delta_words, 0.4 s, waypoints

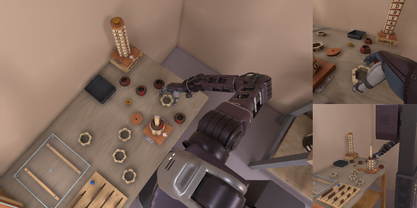R 54 1049 377, -36 82 -45, -79 0 61, 70, tips 13 -2 105, 20 81 106, 5 81 106, -8 34 55, -18 33 50. Base. Camera 1083, 0 95 32, 100 0 0

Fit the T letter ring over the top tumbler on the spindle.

R left 1 down 17 tipaway 0 close 16t500512500i500493500m500493499r500500499l500500499 B500500500
